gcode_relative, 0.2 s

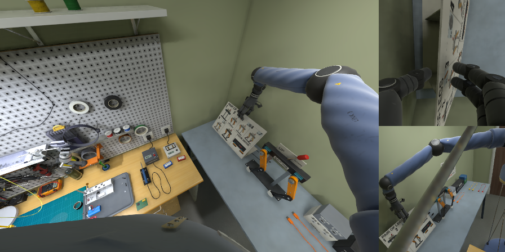R 1011 -152 256, -10 10 -99, -72 68 14, 37, tips 0 -30 177, 15 29 178, -15 29 178. Base. Camera 136 21 959, 65 22 -73, 32 -95 0

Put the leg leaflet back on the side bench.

G91 G1 X-1.7 Y1.3 Z-8.6 A0.0 B0.0 C0.0 S37.5
